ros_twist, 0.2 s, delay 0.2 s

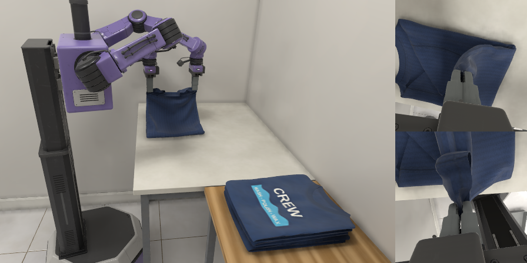R 337 107 206, 0 1 -100, -11 -99 -1, 7. L 570 87 206, -1 0 -100, -11 -99 0, 4. Base. Camera 31 -1230 638, 36 83 -44, 93 -37 6

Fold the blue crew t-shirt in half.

right_twist: {linear: {x: -0.006, y: -0.058, z: -0.001}, angular: {x: -0.03, y: 0.03, z: -0.17}}
right_gripper: {position: 0.006}
left_twist: {linear: {x: -0.013, y: -0.101, z: -0.003}, angular: {x: 0.03, y: -0.01, z: -0.17}}
left_gripper: {position: 0.000}
cmd_vel: {linear: {x: 0.021, y: 0.000}, angular: {z: 0.19}}
